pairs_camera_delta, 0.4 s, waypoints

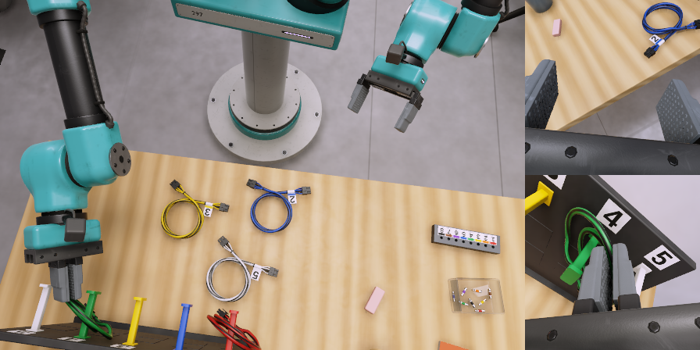R -295 176 585, 10 99 -6, -69 2 -72, 6. L 225 -118 758, -42 89 17, -71 -44 55, 94. Camera 868, 0 -32 -95

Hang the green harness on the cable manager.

R: position x=-12 y=-3 z=+26 rotation rx=-0.2 ry=+0.0 rz=+0.1 grip=-6 | L: position x=+0 y=+0 z=+0
